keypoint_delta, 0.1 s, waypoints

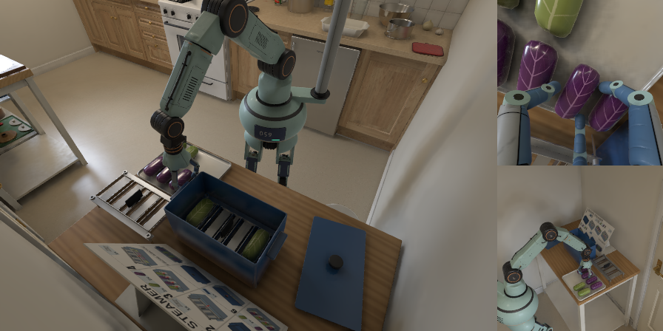R -242 713 613, -2 100 2, 82 3 -58, 66, tips 0 -41 147, 36 21 147, -36 21 147. Base. Camera 750, 0 72 69, 100 0 0

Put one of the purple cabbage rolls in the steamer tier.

R500505500502500497496500504t500500500i500500500m501500500 B500500500
